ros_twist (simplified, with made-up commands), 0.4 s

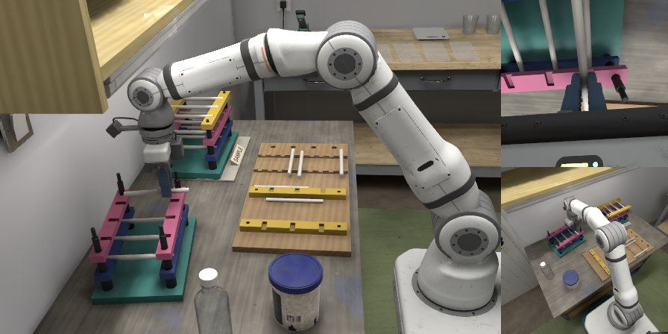R 656 -33 144, 0 0 -100, 16 -99 0, 8. Base. Camera 307 855 706, 16 -86 -49, -99 -15 -6

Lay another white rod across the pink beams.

twist: {linear: {x: 0.051, y: -0.010, z: -0.009}, angular: {x: 0.02, y: 0.00, z: -0.03}}
gripper: {position: 0.000}
cmd_vel: {linear: {x: 0.000, y: 0.000}, angular: {z: 0.000}}
